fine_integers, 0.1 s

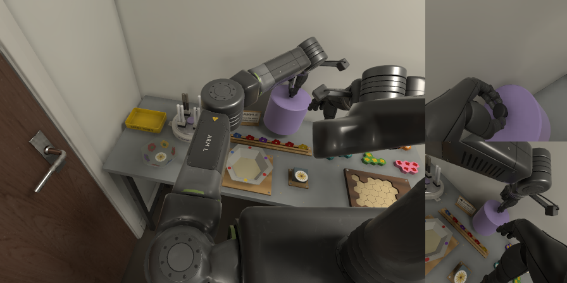R 403 -121 277, 0 0 -100, 100 0 0, 96, tips 15 -12 123, 21 106 124, 4 106 125, -13 107 122, -28 104 102. L 630 -121 208, 0 0 -100, -98 20 0, 22, tips 15 -27 124, 24 -65 125, 5 -63 125, -10 -43 56, -22 -42 51. Base. Camera -50 188 741, 63 -2 -78, 0 -100 3
40330,-12077,27734,-22200,-22205,34,9600,1494,-1204,12306,2112,10564,12424,395,10632,12533,-1255,10667,12163,-2815,10435,10223,62993,-12135,20848,19878,-24317,11,2163,1485,-2713,12392,2390,-6451,12541,531,-6302,12477,-1032,-4283,5555,-2212,-4213,5081,0,0,0

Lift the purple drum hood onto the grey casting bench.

40299,-12087,27744,-22199,-22209,35,9600,1492,-1200,12307,2112,10562,12425,393,10631,12533,-1256,10666,12164,-2816,10434,10224,62972,-12090,17801,19865,-24312,48,699,1782,-5617,11295,2148,-4711,11909,548,-4912,11839,-1045,-4310,5520,-2151,-4144,5143,1,3,-2
